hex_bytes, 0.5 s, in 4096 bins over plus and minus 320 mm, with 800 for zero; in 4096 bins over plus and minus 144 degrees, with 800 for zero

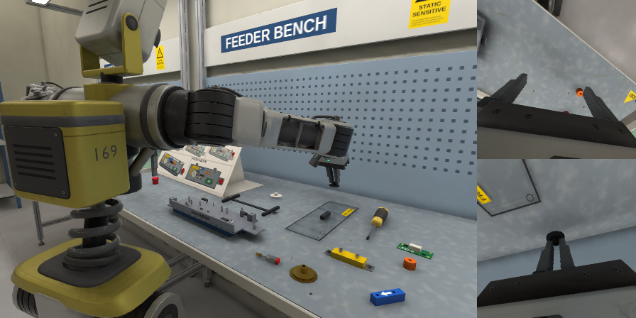R 361 272 959, 30 90 32, -72 0 69, 13. L -364 241 962, 0 100 0, -93 0 37, 110. Base. Camera 343, 0 20 98, 100 0 0

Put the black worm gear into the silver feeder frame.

A449866008788018F9FF4800800800800800800000800800800
